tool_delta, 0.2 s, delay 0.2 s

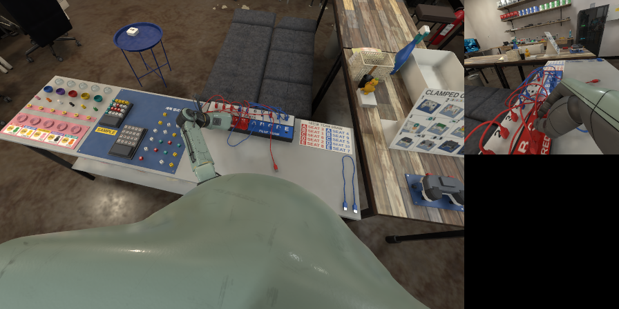R -30 767 627, 15 74 66, 97 0 -23, 0, tips 21 45 148, 22 66 150, 8 53 79, -13 49 71. Base. Camera 848, 0 88 47, 100 0 0

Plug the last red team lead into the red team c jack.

R487500513500499500500t499503499i500496499m500500502r500501500 B500500500
